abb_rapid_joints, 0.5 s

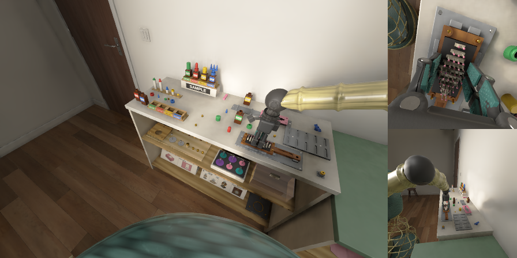R joints 124 46 45 118 -77 -63 -11, 649 -221 40, 1 0 -100, 95 -33 1, 54. Torso joints 591. Base. Head 10 45. Camera 130 13 591, 69 12 -71, 17 -99 0
MoveAbsJ [124.3,45.8,44.7,118.2,-77.2,-62.8,-10.9], vmax, fine, tool0;
g_MoveTo 53.5;
Set_torso [590.9];
Set_base [0.0,0.0,0.0];
Set_head [9.6,45.3];

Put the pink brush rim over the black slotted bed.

MoveAbsJ [126.8,46.5,46.3,117.5,-74.1,-66.0,-12.8], vmax, fine, tool0;
g_MoveTo 62.5;
Set_base [0.1,0.0,0.0];
